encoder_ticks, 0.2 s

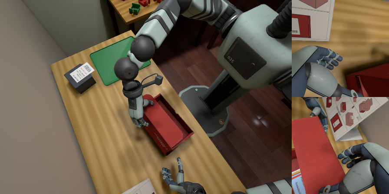R joints 124 7 50 59 28 -56 -38, 570 5 228, -43 16 -89, 71 67 -23, 63, tips 13 2 105, 18 78 106, 4 77 105, -11 76 102. L joints 118 41 36 76 15 -44 12, 581 204 114, -29 -83 -47, -75 -10 65, 70, tips 12 2 104, 18 -80 105, 3 -80 105, -11 -81 102. Torso joints 680. Base. Camera 644 144 759, -17 -35 -92, -87 49 -3
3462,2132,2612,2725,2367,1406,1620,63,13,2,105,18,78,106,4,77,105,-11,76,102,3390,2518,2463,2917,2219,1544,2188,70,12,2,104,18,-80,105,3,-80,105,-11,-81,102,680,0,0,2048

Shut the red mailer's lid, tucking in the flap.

3443,2114,2602,2693,2367,1374,1626,23,14,32,101,17,62,106,4,68,104,-11,72,102,3389,2519,2463,2916,2219,1543,2188,69,12,2,104,18,-80,105,3,-80,105,-10,-81,102,680,0,0,2048
